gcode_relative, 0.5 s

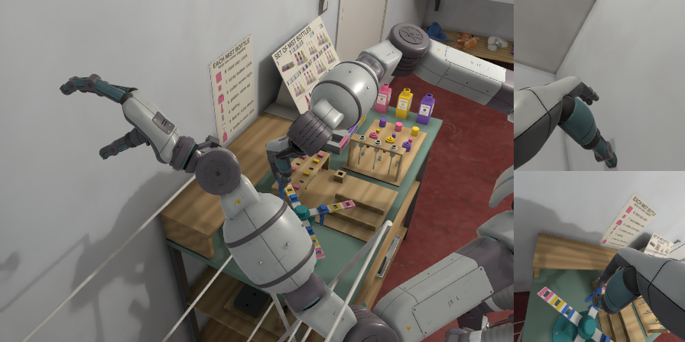R 695 267 320, -2 -1 -100, 83 -56 -1, 5, tips 21 41 152, 24 78 154, 9 56 79. L 866 668 701, 91 37 -18, -20 0 -98, 119, tips 21 14 152, 30 -130 154, 6 -130 154. Camera 233 1080 1158, 42 -63 -65, -85 -53 -4

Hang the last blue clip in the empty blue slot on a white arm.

T1 G91 G1 X-7.1 Y29.9 Z-17.1 A-0.4 B0.1 C-8.1 S0.0
T2 G91 G1 X0.1 Y0.0 Z0.0
